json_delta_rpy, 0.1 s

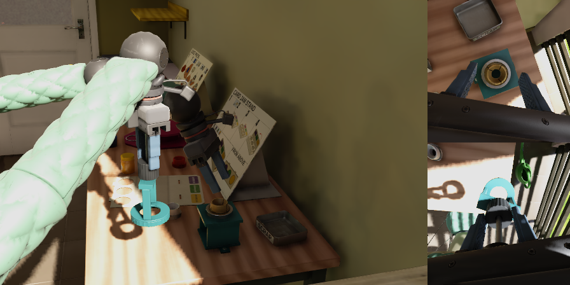R 601 -443 281, 1 0 -100, 18 -98 0, 42. L 795 -369 163, 36 -30 -88, -64 -77 -1, 69. Camera 406 -1232 637, 37 85 -37, 92 -38 3

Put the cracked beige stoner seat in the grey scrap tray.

{"right": {"position": {"x": 0.1, "y": 0.2, "z": 0.0}, "grip": 0.29}, "left": {"position": {"x": 0.1, "y": 0.3, "z": 0.0}, "rotation": {"roll": -0.3, "pitch": 0.0, "yaw": 0.0}, "grip": 0.60}}
